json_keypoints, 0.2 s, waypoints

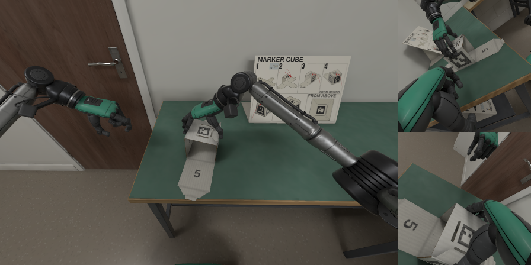R 526 -8 905, 0 0 -100, 26 97 0, 96, tips 15 -21 117, 21 107 124, 4 107 124, -12 104 121, -28 101 104. L 516 275 919, 1 -15 -99, -8 99 -15, 37, tips 15 -10 117, 15 -80 113, 6 -44 74, -10 -40 66, -21 -39 60. Base. Head 0 34. Camera 163 0 1258, 72 0 -69, 0 -100 0
{"right": {"points": [526.7, -8.0, 1025.0, 511.5, -63.7, 904.8, 541.4, 48.4, 905.1], "thumb": [15.0, -21.4, 117.1], "index": [21.2, 107.2, 123.7], "middle": [4.0, 107.1, 124.5], "ring": [-12.4, 104.0, 121.3], "little": [-27.6, 100.7, 104.3]}, "left": {"points": [514.9, 292.3, 1038.0, 513.3, 302.9, 915.1, 518.0, 246.7, 923.4], "thumb": [15.5, -10.0, 116.5], "index": [15.4, -80.3, 112.8], "middle": [6.4, -43.7, 74.3], "ring": [-9.9, -40.1, 66.2], "little": [-21.3, -39.4, 59.6]}, "base": [0.0, 0.0, 0.000], "head": [0.001, 0.592]}

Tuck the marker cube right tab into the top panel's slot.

{"right": {"points": [527.0, -5.3, 1024.5, 503.0, -58.9, 904.9, 550.5, 46.9, 904.2], "thumb": [15.0, -22.4, 117.1], "index": [20.7, 104.9, 124.5], "middle": [3.9, 107.0, 124.5], "ring": [-12.4, 102.6, 121.8], "little": [-27.6, 100.5, 104.4]}, "left": {"points": [515.0, 292.3, 1037.9, 513.7, 300.3, 915.4, 517.9, 249.4, 922.9], "thumb": [15.8, -14.8, 108.3], "index": [15.8, -78.0, 108.1], "middle": [6.6, -43.7, 74.2], "ring": [-9.8, -40.6, 66.1], "little": [-22.0, -38.6, 60.2]}, "head": [0.003, 0.592]}
